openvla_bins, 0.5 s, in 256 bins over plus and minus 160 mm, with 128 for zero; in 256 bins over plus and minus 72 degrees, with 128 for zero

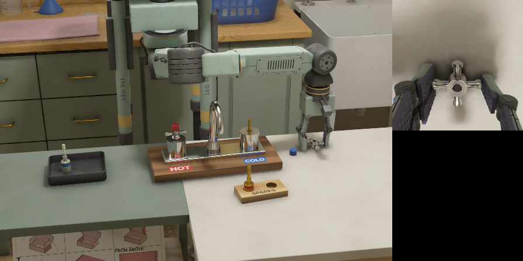R 332 31 1801, 2 90 44, 98 -10 16, 55. Camera 838, -2 -90 -44

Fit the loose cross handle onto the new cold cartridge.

126 90 109 128 128 128 94
